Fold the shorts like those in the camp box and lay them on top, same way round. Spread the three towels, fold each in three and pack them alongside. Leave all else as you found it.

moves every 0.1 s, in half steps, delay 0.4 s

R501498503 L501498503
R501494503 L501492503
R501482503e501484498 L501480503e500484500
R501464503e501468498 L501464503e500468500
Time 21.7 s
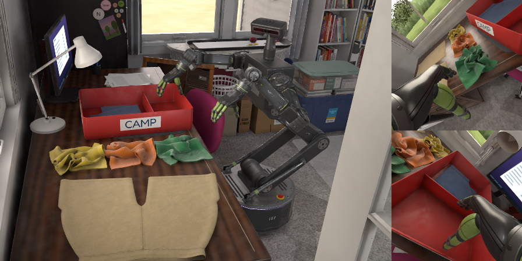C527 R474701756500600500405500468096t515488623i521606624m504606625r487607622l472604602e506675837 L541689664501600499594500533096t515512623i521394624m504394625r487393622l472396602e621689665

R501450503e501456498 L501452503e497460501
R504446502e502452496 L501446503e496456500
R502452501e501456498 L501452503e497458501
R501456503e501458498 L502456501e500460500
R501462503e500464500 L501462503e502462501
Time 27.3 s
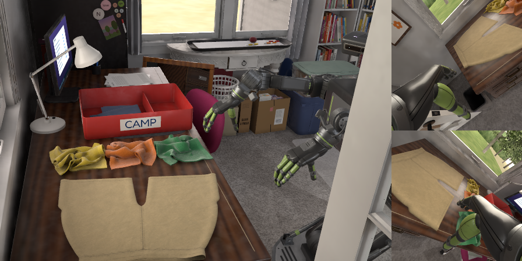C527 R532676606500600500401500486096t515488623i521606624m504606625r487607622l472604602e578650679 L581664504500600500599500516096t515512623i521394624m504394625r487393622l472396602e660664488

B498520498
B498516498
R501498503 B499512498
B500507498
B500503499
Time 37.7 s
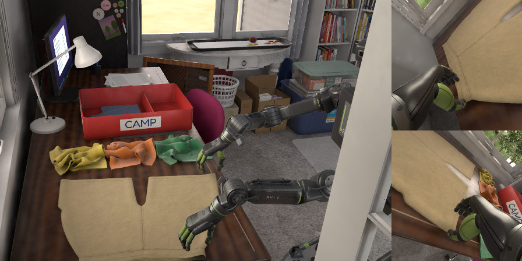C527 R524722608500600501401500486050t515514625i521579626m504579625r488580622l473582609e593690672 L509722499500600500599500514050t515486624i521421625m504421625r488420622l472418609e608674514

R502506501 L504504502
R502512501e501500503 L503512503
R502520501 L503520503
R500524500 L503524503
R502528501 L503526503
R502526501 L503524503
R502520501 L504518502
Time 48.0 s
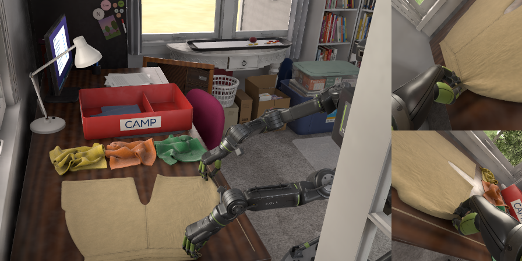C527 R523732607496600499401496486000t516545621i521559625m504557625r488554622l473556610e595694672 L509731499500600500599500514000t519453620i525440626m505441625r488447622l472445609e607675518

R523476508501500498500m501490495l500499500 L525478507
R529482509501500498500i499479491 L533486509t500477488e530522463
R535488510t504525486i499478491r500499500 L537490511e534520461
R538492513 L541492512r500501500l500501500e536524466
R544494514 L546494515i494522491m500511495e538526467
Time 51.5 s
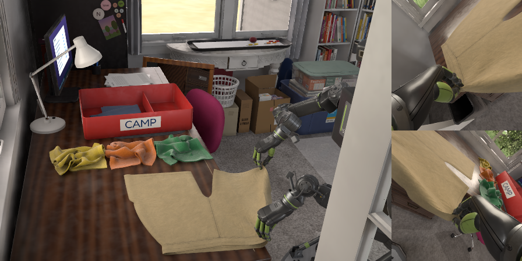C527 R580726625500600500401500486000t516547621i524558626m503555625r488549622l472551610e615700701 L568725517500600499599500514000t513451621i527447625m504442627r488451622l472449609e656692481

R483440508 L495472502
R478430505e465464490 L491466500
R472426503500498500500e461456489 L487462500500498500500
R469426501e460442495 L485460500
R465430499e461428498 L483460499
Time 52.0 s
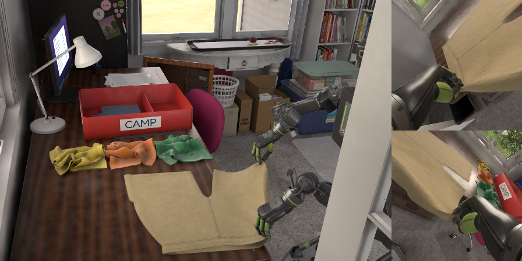C527 R579719625500600500401500485000t516547621i524558626m503555625r488549622l472551610e612697701 L567723517500600499599500514000t513451621i527447625m504442627r488451622l472449609e655691481

R460430497e463420498 L479460497
R454432494e468426494 L473460496
R451436492500500500500e472444485 L471460495
R447440491e475460477 L469462495
R444444492 L468466494
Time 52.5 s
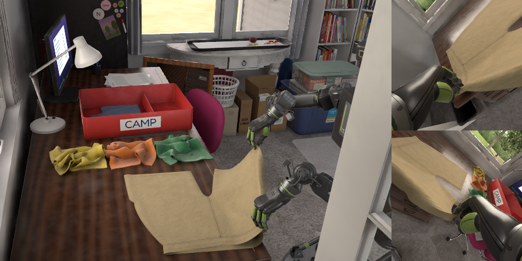C527 R570700625500600500401500484000t516547621i524558626m503555625r488549622l472551610e602684699 L563713517500600500599500516000t513451621i527447625m504442627r488451622l472449609e649689482

R441448490 L467468496
R436450490 L465470495
R434454491 L463472494
R432460490 L463474494
R428466489 L460478495
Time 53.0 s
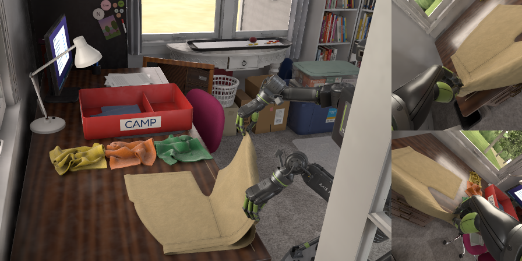C527 R555683623501600500401501484000t516547621i524558626m503555625r488549622l472551610e593668693 L554703515500600500599500516000t513451621i527447625m504442627r488451622l472449609e638685486

R426468488 L459480494
R424474489 L459484494
R424480489 L459486494
R422490488 L457492493
R424498489 L457496493
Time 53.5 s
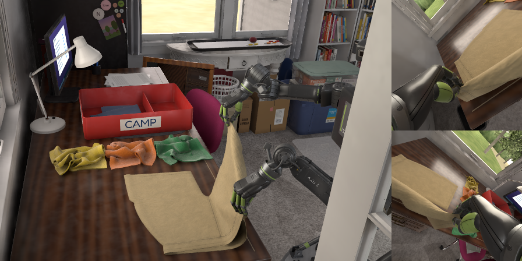C527 R538673620501600500401501484000t516547621i524558626m503555625r488549622l472551610e589662685 L544697514501600500599499516000t513451621i527447625m504442627r488451622l472449609e630682490

R432506490m502490495 L463500494
R442510493 L469502495
R456510495 L478502496
R469508496 L485502500
R483504499 L493500501
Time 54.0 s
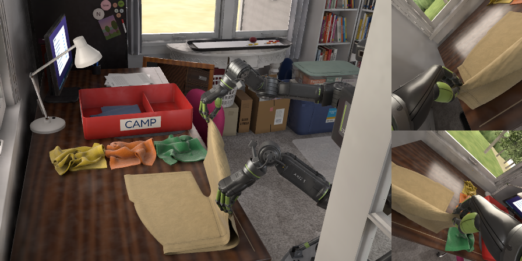C527 R518669616501600500401501484000t516547621i524558626m503555625r488549622l472551610e585655672 L532695511501600500599499516000t513451621i527447625m504442627r488451622l472449609e622678496

R495500502
hold
hold
hold
hold
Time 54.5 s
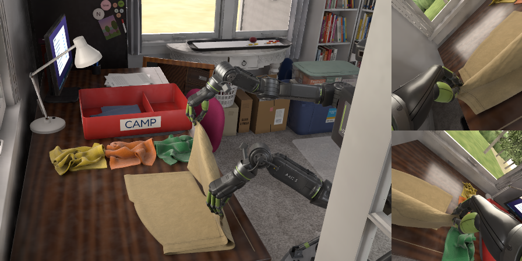C527 R507671614501600500401501484000t516547621i524558626m504555625r488549622l472551610e584653664 L526696510500600500599500516000t513451621i527447625m504442627r488451622l472449609e618677500

hold
hold
hold
hold
hold
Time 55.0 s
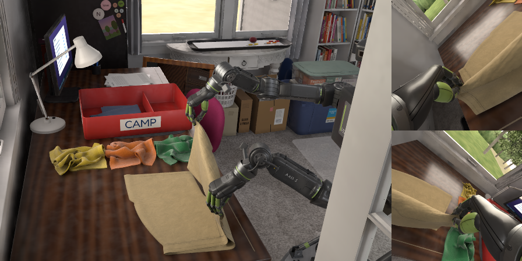C527 R507671614500600500401500484000t516547621i524558626m504555625r488549622l472551610e584653664 L526696510500600500599500516000t513451621i527447625m504442627r488451622l472449609e618677500

hold
hold
hold
hold
hold
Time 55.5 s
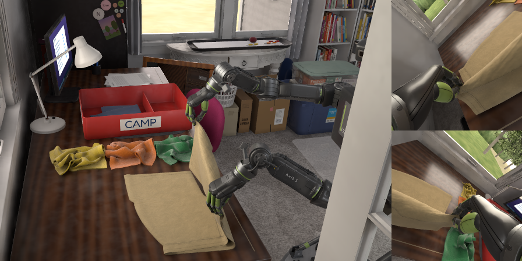C527 R507671614500600500401500484000t516547621i524558626m504555625r488549622l472551610e584653664 L526696510500600500599500516000t513451621i527447625m504442627r488451622l472449609e618677500

R507498503 L505498504 B502499501
R509498504 L506498505 B503499502
R509498509500502500500 L506498505500502500500 B504499502
R511498510 L506498505 B504499502
R515496507 L509496504 B505498503
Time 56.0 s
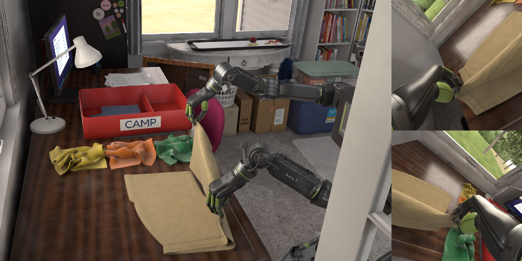C527 R507671614500600500401500484000t516547621i524558626m504555625r488549622l472551610e583654665 L526696510500600500599500516000t513451621i527447625m504442627r488451622l472449609e618677499

R516498508 L510496507500502500500 B506497504
R519498511500502500500 L512496508 B508497505
R518498513 L513498510500502500500 B509497505
R519498511500502500500 L513498510 B509497505
R524498511500502500500 L514498509500502500500 B509497505
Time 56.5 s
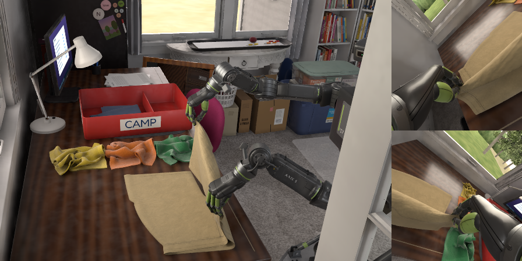C527 R507671614500600500401500484000t516547621i524558626m504555625r488549622l472551610e580655667 L526696510500600500599500516000t513451621i527447625m504442627r488451622l472449609e618678499

R527496513500504500500 L515496509e506498492 B510497506
R528496515 L517496510500504500500 B512496507
R528498515498502499500 L516496512 B512496507
R526498516498504499500 L516498514500504500500 B513496507
R530498516 L520498514 B513496508
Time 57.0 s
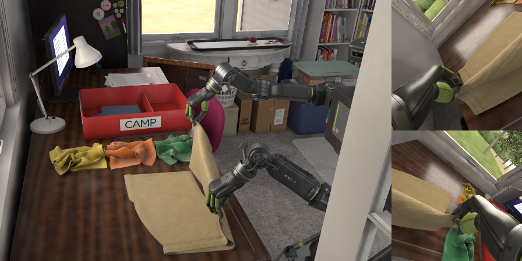C527 R507671615500600500401500484000t516547621i524558626m504555625r488549622l472551610e575657671 L526696511500600500599500516000t513451621i527447625m504442627r488451622l472449609e617679497

R533496515500502500500 L521496512500504500500 B514495509
R534498516500504500500 L520496514500504500500 B514495509
R534496518500504500500 L522498515500504500500 B515495508
R534498518501504498500 L522498515500504500500 B515495508
R535498519501504498500 L520498514500504500500 B516495509
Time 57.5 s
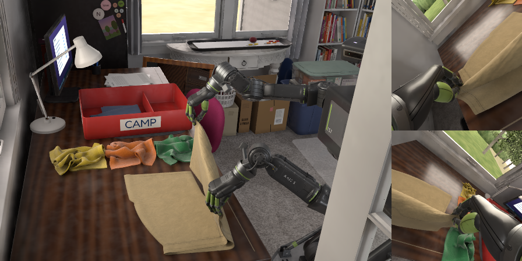C527 R507671615500600500401500485000t516547621i524558626m504555625r488549622l472551610e568659675 L525696511500600500599500516000t513451621i527447625m504442627r488451622l472449609e616680495

R535498519500504500500 L522498515 B516495510
R535498519500504500500 L522498515500504500500 B516494510
R538498518 L522496515500504500500 B516494509
R537498520500504500500 L524496515500504500500 B516494509
R537496520e506498520 L524496515500504500500 B517495509
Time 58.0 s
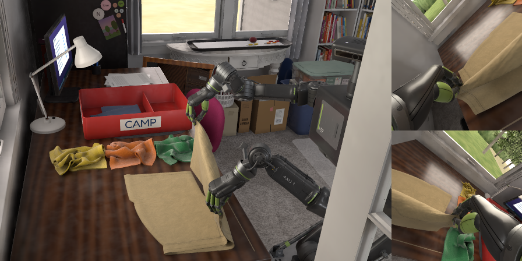C527 R507671615500600500401500485000t516547621i524558626m504555625r488549622l472551610e557662679 L525696511500600500599500515000t513451621i527447625m504442627r488451622l472449609e614682492

R538496518501504498500 L522498515500504500500 B517495510
R535498519501504498500 L522498515500504500500 B516495510
R536498517500504500500 L522498515500504500500 B516494510
R537496520500504500500 L524496515500504500500 B516494509
R535498519500504500500 L522498515501504498500 B516495509
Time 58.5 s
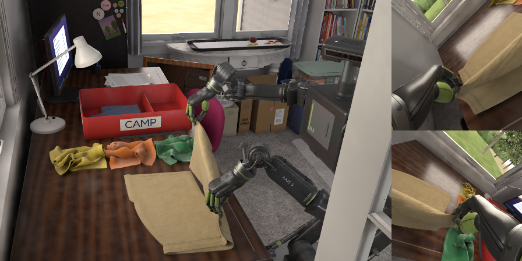C527 R507671615499600500401499485000t516547621i524558626m504555625r488549622l472551610e547663682 L525696511499600500599501515000t513451621i527447625m504442627r488451622l472449609e612683490

R534500518501504498500 L520498514501504498500 B515495509
R534498516501504498500 L521498512500504500500 B515495509
R534496516 L521498512500504500500 B515495509
R534496518500502500500e505494513 L520498514500504500500 B515495509
R530498516500504500500e505486518 L520498514500504500500 B514495508
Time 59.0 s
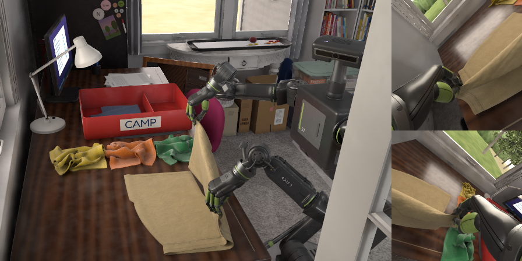C527 R507671616500600500401500485000t516547621i524558626m504555625r488549622l472551610e537664683 L525696512500600500599500515000t513451621i527447625m504442627r488451622l472449609e610684488

R528498515500504500500e505482518 L518496513 B513496507
R529498513e506480520 L519496511500502500500 B512496507
R529496513500502500500e506480516 L517498510500504500500 B512496507
R527498513500504500500e505482518 L517498510 B512496507
R523498513e505482513 L515498511500502500500 B511496506
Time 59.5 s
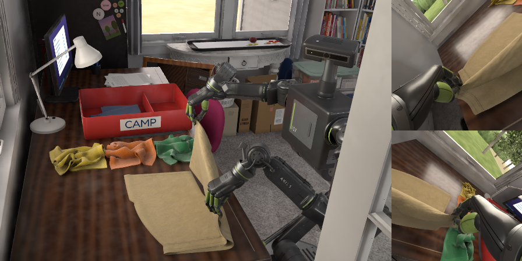C527 R507671616500600500401500485000t516547621i524558626m504555625r488549622l472551610e529663684 L525696511500600500599500515000t513451621i527447625m504442627r488451622l472449609e609684486

R521496512501502498500e504484515 L514496509500502500500 B510497506
R521498512e504488511 L514498509 B509497505
R520498509500502500500e504488511 L513496506500502500500 B508497505
R518496508e503490508 L511498505 B507497504
R515496509500502500500e500492509 L510498507500502500500 B506498504
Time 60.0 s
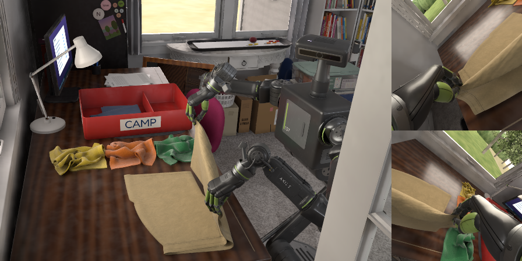C527 R507671615499600500401500485000t516547621i524558626m504555625r488549622l472551610e522658686 L525696512500600500599500515000t513451621i527447625m504442627r488451622l472449609e608685485

R514498509e502494505 L508500506 B505498503
R511498505e502496505 L507498503498502499500 B505499503
R509498504e503492503 L507498503 B504499502
R507498503
L504498502 B501499501
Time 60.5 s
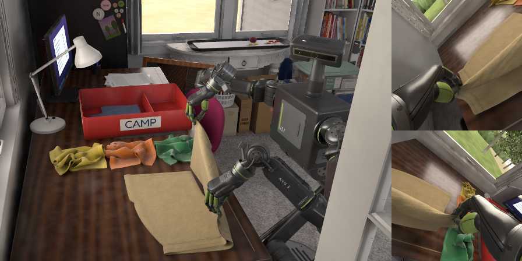C527 R507671616500600500401500485000t516547621i524558626m504555625r488549622l472551610e517655687 L525696512500600500599500515000t513451621i527447625m504442627r488451622l472449609e608685484

hold
R503496503500502500500
hold
hold
R502498501m501489495
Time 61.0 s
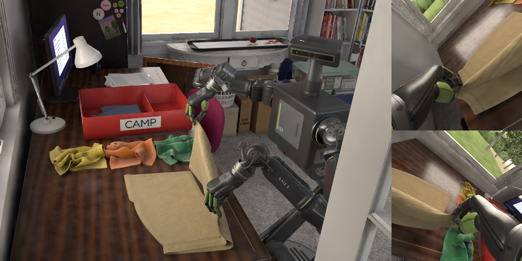C527 R507671616500600500401500485000t516547621i524558626m504555625r488549622l472551610e515654687 L525696512501600500599499515000t513451621i527447625m504442627r488451622l472449609e607685484

hold
hold
Rr500499500
hold
hold
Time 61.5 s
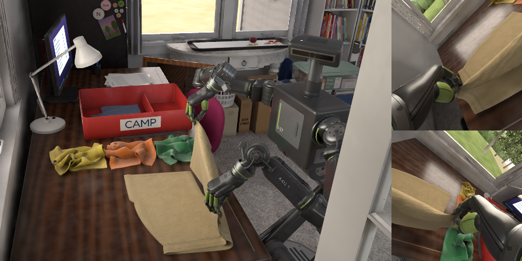C527 R507671616500600500401500486000t516547621i524558626m503555625r488549622l472551610e515654687 L525696512501600500599499515000t513451621i527447625m504442627r488451622l472449609e607685484

hold
hold
R494502499 L497500501
R484508497501500498500e503496508 L492502498501500498500
R474514494e505490513 L485506495
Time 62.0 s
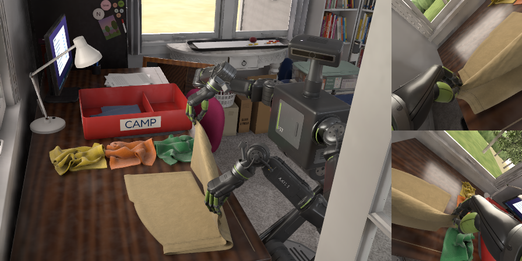C527 R507671616500600500401500485000t516547621i524558626m503555625r488549622l472551610e515654687 L525696512501600500599500515000t513451621i527447625m504442627r488451622l472449609e607685484

R466518493499500497500e507488514 L480508495499500497500
R456524491500500496500e504496511 L474512494500500496500
R448530489500498496500e502504505 L470514493500500496500
R445534490500498496500 L470518493503498495500
R446534488500500496500 L470516493502498496500
